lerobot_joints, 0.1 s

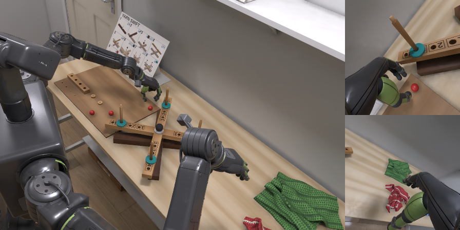R joints 84 66 -49 113 -104 98 -140, 459 -315 366, 0 0 -100, 100 0 0, 96, tips 15 -12 123, 21 106 124, 4 106 125, -13 107 122, -28 104 102. L joints 85 62 -105 85 72 -35 26, 570 365 80, 1 0 -100, -99 15 -1, 36, tips 15 -21 124, 24 -72 126, 6 -73 125, -10 -40 66, -22 -39 60. Torso joints 436. Base. Camera 74 -659 1023, 39 63 -67, 89 -45 9
{"right_j1.pos": 84.4, "right_j2.pos": 65.8, "right_j3.pos": -48.5, "right_j4.pos": 112.8, "right_j5.pos": -104.4, "right_j6.pos": 97.6, "right_j7.pos": -140.0, "right_grip.pos": 100, "right_thumb_x.pos": 15.0, "right_thumb_y.pos": -12.0, "right_thumb_z.pos": 123.1, "right_index_x.pos": 21.1, "right_index_y.pos": 105.7, "right_index_z.pos": 124.2, "right_middle_x.pos": 4.0, "right_middle_y.pos": 106.3, "right_middle_z.pos": 125.3, "right_ring_x.pos": -12.5, "right_ring_y.pos": 106.7, "right_ring_z.pos": 121.6, "right_little_x.pos": -28.1, "right_little_y.pos": 104.4, "right_little_z.pos": 102.2, "left_j1.pos": 84.5, "left_j2.pos": 61.8, "left_j3.pos": -104.5, "left_j4.pos": 85.4, "left_j5.pos": 72.3, "left_j6.pos": -35.2, "left_j7.pos": 25.8, "left_grip.pos": 38, "left_thumb_x.pos": 14.8, "left_thumb_y.pos": -21.3, "left_thumb_z.pos": 124.2, "left_index_x.pos": 23.9, "left_index_y.pos": -72.4, "left_index_z.pos": 125.5, "left_middle_x.pos": 6.2, "left_middle_y.pos": -72.5, "left_middle_z.pos": 125.2, "left_ring_x.pos": -9.9, "left_ring_y.pos": -40.0, "left_ring_z.pos": 66.5, "left_little_x.pos": -21.6, "left_little_y.pos": -38.8, "left_little_z.pos": 60.1, "t1.pos": 436.4, "forward.pos": 0.0, "left.pos": 0.0, "turn_left.pos": 0.0}

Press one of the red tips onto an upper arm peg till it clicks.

{"right_j1.pos": 84.4, "right_j2.pos": 65.8, "right_j3.pos": -48.5, "right_j4.pos": 112.9, "right_j5.pos": -104.3, "right_j6.pos": 97.6, "right_j7.pos": -140.0, "right_grip.pos": 100, "right_thumb_x.pos": 14.9, "right_thumb_y.pos": -12.0, "right_thumb_z.pos": 123.1, "right_index_x.pos": 21.1, "right_index_y.pos": 105.6, "right_index_z.pos": 124.3, "right_middle_x.pos": 3.9, "right_middle_y.pos": 106.3, "right_middle_z.pos": 125.3, "right_ring_x.pos": -12.6, "right_ring_y.pos": 106.7, "right_ring_z.pos": 121.6, "right_little_x.pos": -28.2, "right_little_y.pos": 104.3, "right_little_z.pos": 102.2, "left_j1.pos": 84.6, "left_j2.pos": 61.8, "left_j3.pos": -104.5, "left_j4.pos": 85.5, "left_j5.pos": 72.2, "left_j6.pos": -35.3, "left_j7.pos": 26.0, "left_grip.pos": 38, "left_thumb_x.pos": 14.9, "left_thumb_y.pos": -21.1, "left_thumb_z.pos": 124.1, "left_index_x.pos": 23.9, "left_index_y.pos": -71.6, "left_index_z.pos": 125.5, "left_middle_x.pos": 5.9, "left_middle_y.pos": -72.7, "left_middle_z.pos": 125.2, "left_ring_x.pos": -9.9, "left_ring_y.pos": -40.0, "left_ring_z.pos": 66.6, "left_little_x.pos": -21.4, "left_little_y.pos": -38.8, "left_little_z.pos": 60.1, "t1.pos": 436.4, "forward.pos": 0.0, "left.pos": -0.1, "turn_left.pos": 0.0}
